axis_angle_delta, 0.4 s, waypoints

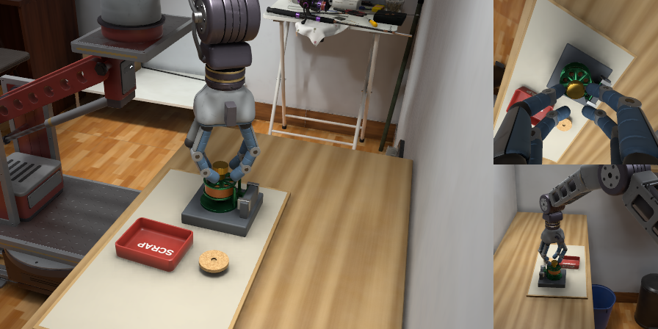R 703 -542 109, -1 0 -100, 86 51 0, 29, tips 18 -22 147, 18 23 147, -18 17 145, -18 -16 145. Base. Camera 942 -1257 561, -23 83 -51, 96 29 4

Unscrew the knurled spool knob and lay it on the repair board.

position: -1.6 -0.1 0.0; rotation: 0.00 0.00 -1.00 55.2; gripper: 2.8; thumb: 0.0 0.1 0.0; index: 0.0 0.0 0.0; middle: 0.0 0.3 0.1; ring: 0.0 -0.4 0.2
